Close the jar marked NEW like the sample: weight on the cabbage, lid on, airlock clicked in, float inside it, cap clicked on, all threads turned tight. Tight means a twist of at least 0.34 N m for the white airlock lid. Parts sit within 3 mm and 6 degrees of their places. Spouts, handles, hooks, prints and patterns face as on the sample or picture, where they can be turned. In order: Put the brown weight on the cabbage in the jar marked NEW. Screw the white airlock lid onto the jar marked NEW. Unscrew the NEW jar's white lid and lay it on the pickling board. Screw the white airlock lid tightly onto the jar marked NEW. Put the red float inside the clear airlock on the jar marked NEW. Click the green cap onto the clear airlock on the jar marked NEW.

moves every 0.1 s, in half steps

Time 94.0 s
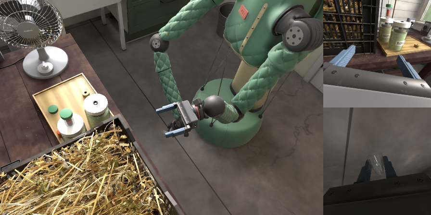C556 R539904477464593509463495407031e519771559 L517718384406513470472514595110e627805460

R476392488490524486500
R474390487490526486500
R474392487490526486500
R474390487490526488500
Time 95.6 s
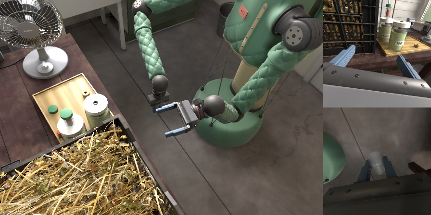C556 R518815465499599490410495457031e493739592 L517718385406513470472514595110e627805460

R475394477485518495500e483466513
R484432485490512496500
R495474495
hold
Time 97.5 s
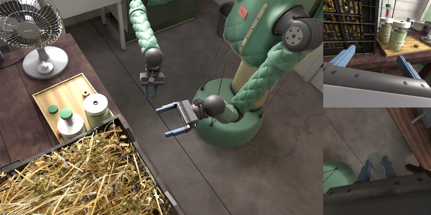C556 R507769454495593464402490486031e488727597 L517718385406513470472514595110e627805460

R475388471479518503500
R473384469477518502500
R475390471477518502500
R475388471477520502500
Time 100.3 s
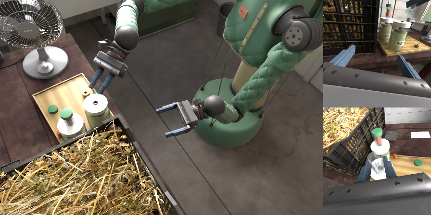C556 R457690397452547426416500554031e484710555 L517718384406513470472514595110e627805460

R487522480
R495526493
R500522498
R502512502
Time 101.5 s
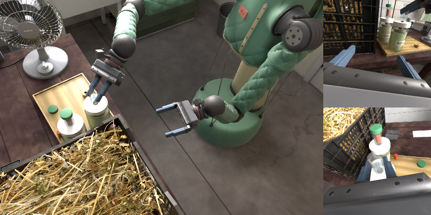C556 R455695395452547426416500554031e485713553 L517718384406513470472514595110e627805460

hold
L502496502
R504500503
R502506502
R502514502
R502514500
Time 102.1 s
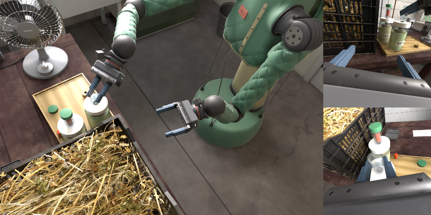C556 R455697395452547426416500554031e486714554 L517718385406513470472514595110e627805460

R500518500
R500524498
R498528498
hold
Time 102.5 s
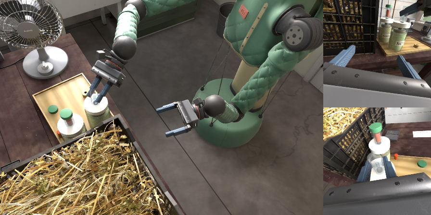C556 R455697395451545425416500554031e486715554 L518718385406513470472514595110e627805460

hold
R500516500
R500506500
R502500500
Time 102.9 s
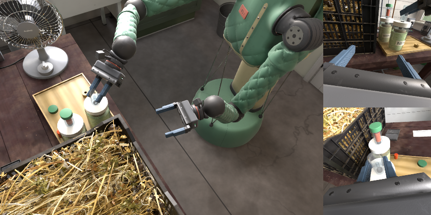C556 R455697395452547426416500554031e486714554 L517718385406513470472514595110e627805460

R502496502
R502494502
hold
hold
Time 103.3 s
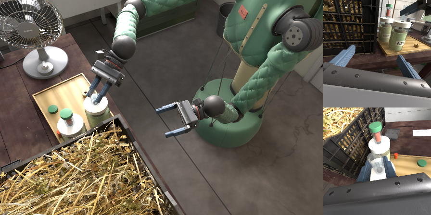C556 R455697395452547426416500554031e486714554 L517718385406513470472514595110e627805460

hold
R504494503500500500517
hold
hold
hold
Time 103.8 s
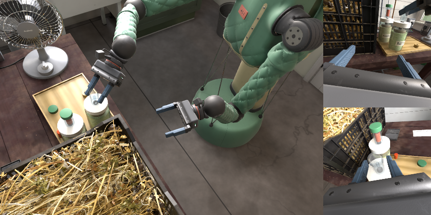C556 R455696395452547426416500554048e486714554 L517718385406513470472514595110e627805460

R503496505
R509492516
R519484532e494498523
R522480548
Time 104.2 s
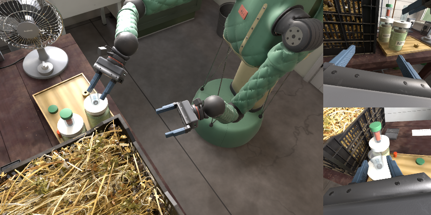C556 R458695399452547426416500554048e485713556 L517718385406513470472514595110e627805460

R516480560502496498500
R486494567505492497500
R454508569507488495486
R428526553509486495500
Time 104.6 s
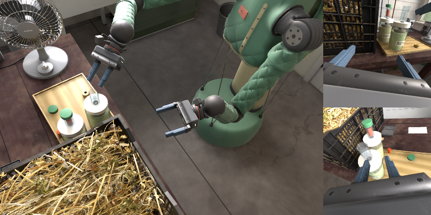C556 R453695412458551425413500549034e483712569 L517718385406513470472514595110e627805460

R416536528509486495500
R416546496509486495500
R420550472509486495500
R432552450509486495500
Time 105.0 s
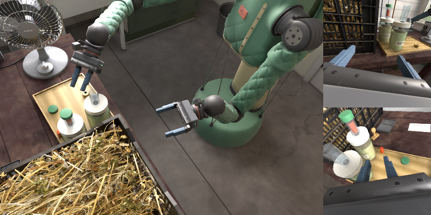C556 R435705410467557425408500540034e482711570 L517718385406513470472514595110e627805460

R440552439509486497500
R449554432509486497500
R456554427509486497500
R464554427509488497500
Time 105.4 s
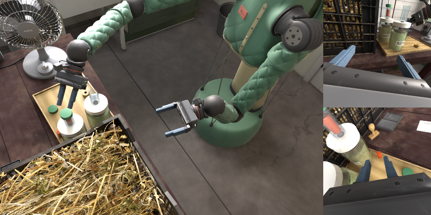C556 R424717396477562425405501530034e484709554 L517718385406513470472514595110e627805460

R473548432506492499500
R483538446504496501500
R490524464
R496510485
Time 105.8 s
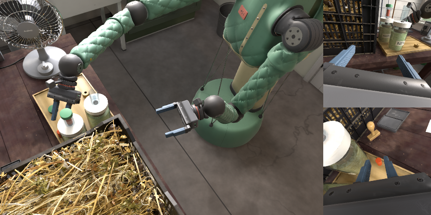C556 R420725386479564426404500527034e488708539 L517718385406513470472514595110e627805460

hold
R502496502
hold
R502498498
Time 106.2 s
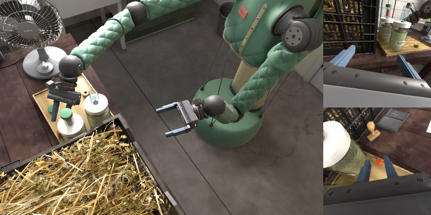C556 R420725386479564426404500528034e488708538 L517718385406513470472514595110e627805460

R499508492
R497520483
R496532479
R496536477
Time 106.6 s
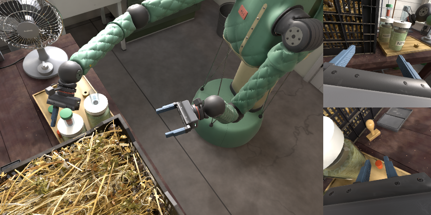C556 R419730382479564426404500527034e490709534 L517718384406513470472514595110e627805460

R496532485
R499522494
R502510500
hold
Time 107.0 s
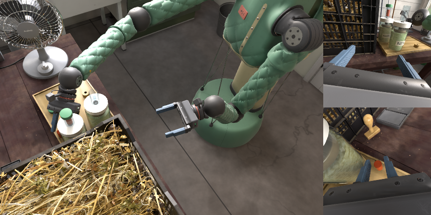C556 R419735380479564426404500528034e492711531 L517718385406513470472514595110e627805460

hold
R502494502500500500481
hold
hold
hold
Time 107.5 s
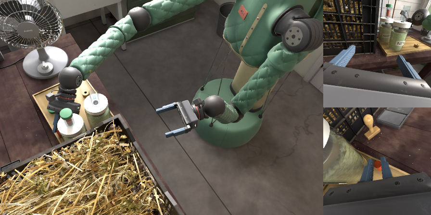C556 R419735380479564426404500528020e492710531 L517718384406513470472514595110e627805460

R501494504500500500492
R501476504
R503454509500502500500
R504428523500508500500
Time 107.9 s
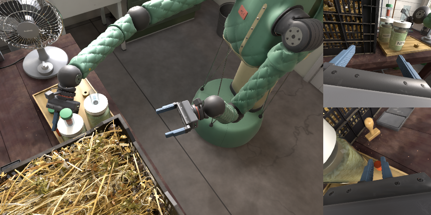C556 R419731380479564427404500528020e491709532 L517718384406513470472514595110e627805460

R508414536500512500500
R515404543500512500500
R523400543500512500500
R531400542500512500500
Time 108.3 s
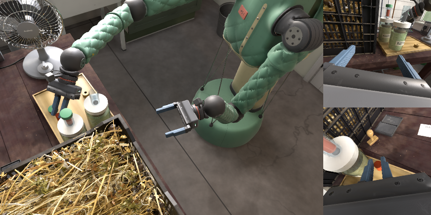C556 R421713388472564429407500536020e486702541 L517718385406513470472514595110e627805460

R538400539500514500500
R545406536500514500500
R551404533500514500500
R560412531500512500500
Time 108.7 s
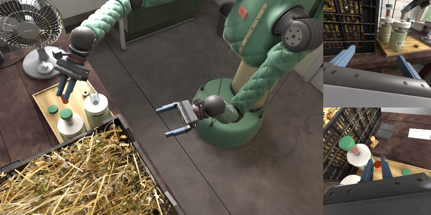C556 R430693395465564432411500546020e482694549 L517718385406513470472514595110e627805460

R566418528500512500500
R575428523500512498500
R584436519500514500500
R589454515500514500500
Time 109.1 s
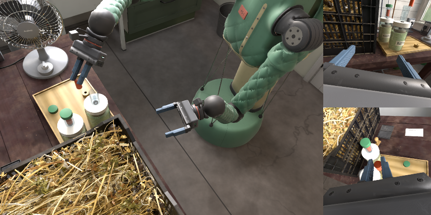C556 R445678400459564435416500554020e481687553 L517718385406513470472514595110e627805460

R585476511500510500500
R572490506500506500500
R548498502
R524500502
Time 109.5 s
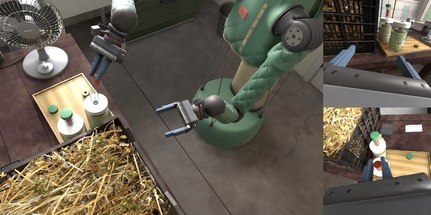C556 R459676402455564438419500558020e481686553 L517718385406513470472514595110e627805460

hold
hold
hold
R492500488
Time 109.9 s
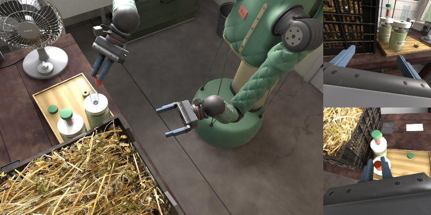C556 R460676402455564438419500558020e481687553 L517718385406513470472514595110e627805460

R482504475
R477512468
R482520473500500500500
R490530486
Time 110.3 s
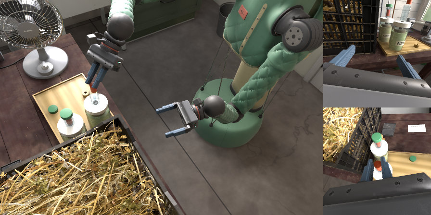C556 R456680395456564438419500558020e482687548 L517718384406513470472514595110e627805460

R496536497
R501532504
R502524502500500500510
R502510502500500500509
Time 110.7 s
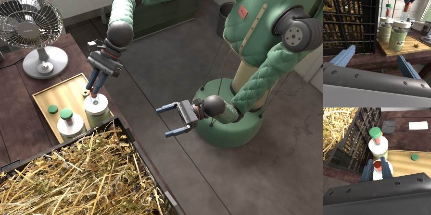C556 R455686395455564438419500558020e482691549 L517718385406513470472514595110e627805460

hold
hold
hold
hold
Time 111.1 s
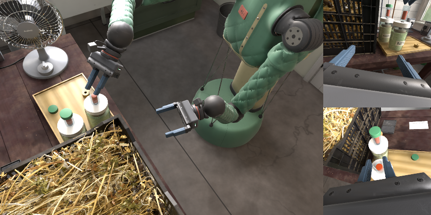C556 R455687395455564438419500558029e482692549 L517718385406513470472514595110e627805460

hold
hold
hold
R498482514
R487470528500502500500
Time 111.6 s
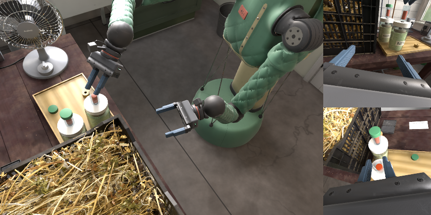C556 R455686396456564438419500558029e482691549 L517718384406513470472514595110e627805460

R458472545
R428488554500504500500
R409514557500504500500
R408536549500504498520
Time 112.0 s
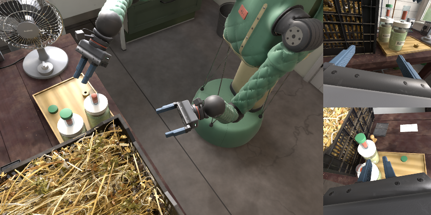C556 R442684406454564439420500560029e480690557 L517718385406513470472514595110e627805460

R414558540500506500500
R424572527500506500500
R436586519
R441592512502504500500
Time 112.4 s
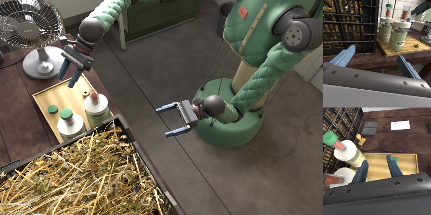C556 R425698412453565441422500563049e480697562 L517718385406513470472514595110e627805460

R446600507502504500500
R449598503500504500500
R448592505
R450580508
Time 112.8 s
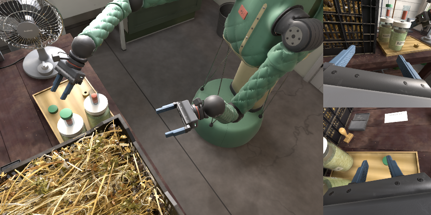C556 R414719413452566442423500564049e482706562 L517718385406513470472514595110e627805460

R458558509
R468538509
R485514505
hold
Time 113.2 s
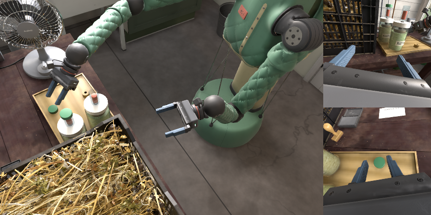C556 R407729415451566442424500564049e483710562 L517718385406513470472514595110e627805460

hold
hold
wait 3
R502496498
hold
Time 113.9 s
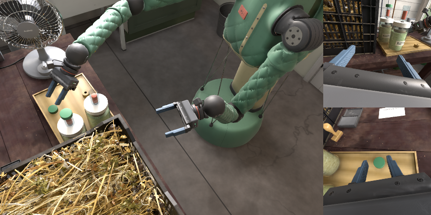C556 R407729414451565442424500564049e483710561 L517718385406513470472514595110e627805460

hold
hold
R497512495
R492528488
R491542484
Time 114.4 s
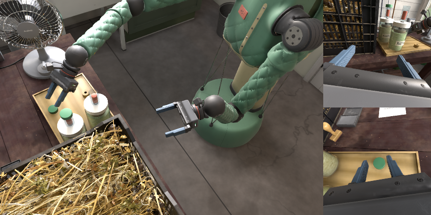C556 R406732413451565442424500564049e484711560 L517718385406513470472514595110e627805460

R490542486
R493538493500502502500
R497526495
R500512498
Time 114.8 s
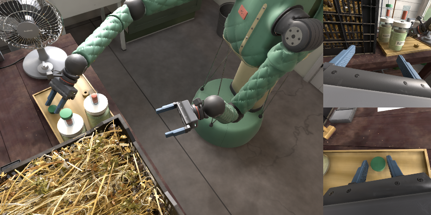C556 R404740411451565442424500565049e485714557 L517718385406513470472514595110e627805460

hold
hold
R502496500500500500478
hold
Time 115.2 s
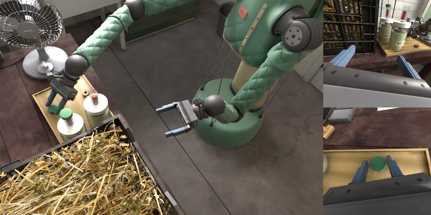C556 R404741411450565442424500565045e485715556 L517718385406513470472514595110e627805460

hold
hold
R502492502
R504474501
R510454502
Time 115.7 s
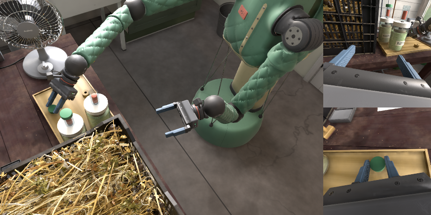C556 R404739411450565442424500565038e485714556 L517718385406513470472514595110e627805460

R530432501500498500500
R551418501
R563410499500498500500e491468507
R565408499500496500500
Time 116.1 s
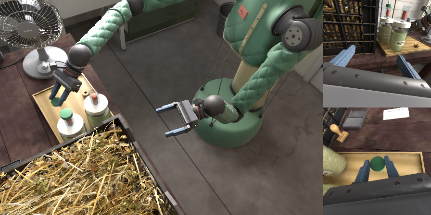C556 R412724411451565442423500564038e483708560 L517718385406513470472514595110e627805460

R569408500
R569412500
R571412500500498498500
R569412498500496498500
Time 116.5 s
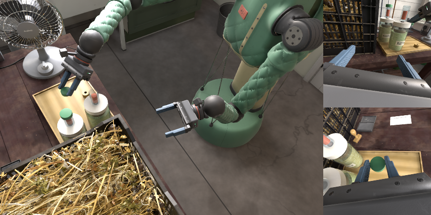C556 R426706410452565441422500563038e481701562 L517718385406513470472514595110e627805460

R572412496500496500500
R576414493
R579420487500498500500
R582430482
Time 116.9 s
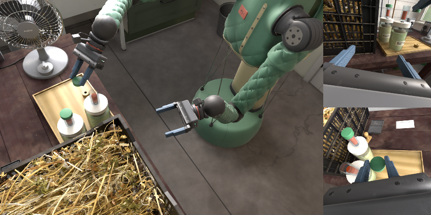C556 R441689409453565440421500561038e480694560 L517718385406513470472514595110e627805460

R586446474500496500500
R585464468
R568482471
R546492480
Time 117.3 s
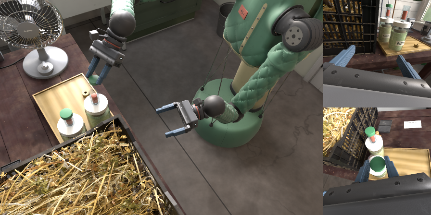C556 R458681403454565439420500560038e481690554 L517718385406513470472514595110e627805460

R522498490
hold
hold
hold
R502496502
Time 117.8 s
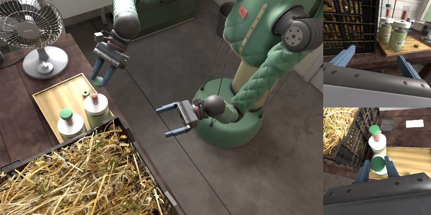C556 R460682401454565439420500560038e481690552 L517718385406513470472514595110e627805460

hold
R501496504
hold
hold
hold
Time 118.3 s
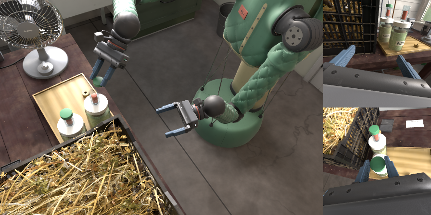C556 R460682402455565439420500560038e481690553 L517718385406513470472514595110e627805460

R492500488
R482502475
R479510470
R482516473
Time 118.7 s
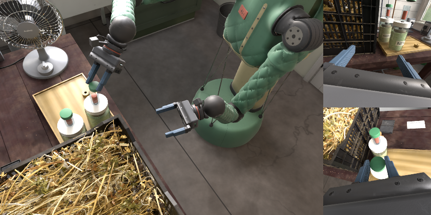C556 R456684397455565439420500560038e482690549 L517718384406513470472514595110e627805460

R488522486
R496520497
hold
hold
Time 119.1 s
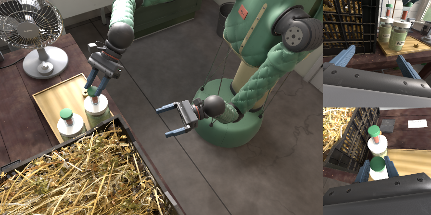C556 R455687395454565439420500560038e483692548 L517718385406513470472514595110e627805460

R502498502
hold
hold
hold
R502502502
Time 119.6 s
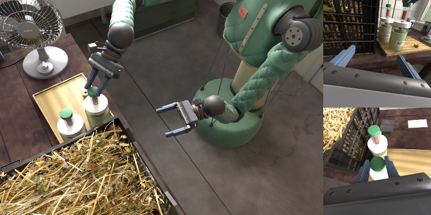C556 R455688395454565439420500560038e483693548 L517718385406513470472514595110e627805460

R502508502
R500514502
R500516500
R498522500
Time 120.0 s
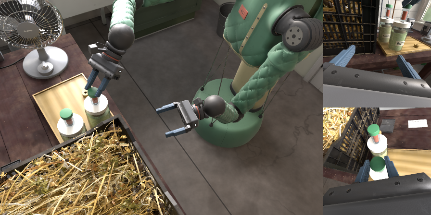C556 R455689396454564439420500560038e483694548 L518718385406513470472514595110e627805460

R498526498
R498528498
hold
hold
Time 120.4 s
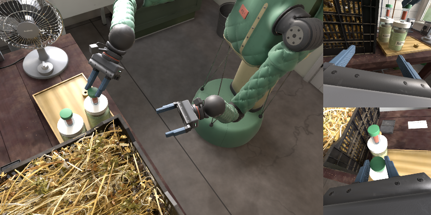C556 R455689395453563438420500560038e483694548 L517718385406513470472514595110e627805460

R500518500
R500508500
R502500500
R502494502
